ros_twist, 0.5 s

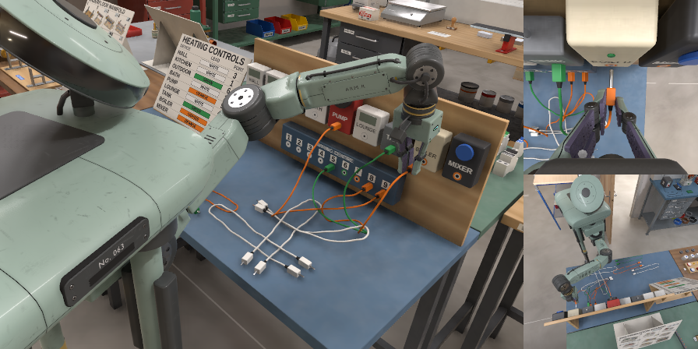R 683 -407 1065, 23 -8 -97, -33 -94 0, 14. Base. Camera -258 -466 1558, 78 35 -52, 44 -90 5

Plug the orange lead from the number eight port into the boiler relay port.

twist: {linear: {x: 0.036, y: -0.013, z: 0.001}, angular: {x: 0.00, y: 0.00, z: 0.01}}
gripper: {position: 0.000}
cmd_vel: {linear: {x: 0.000, y: 0.000}, angular: {z: 0.000}}
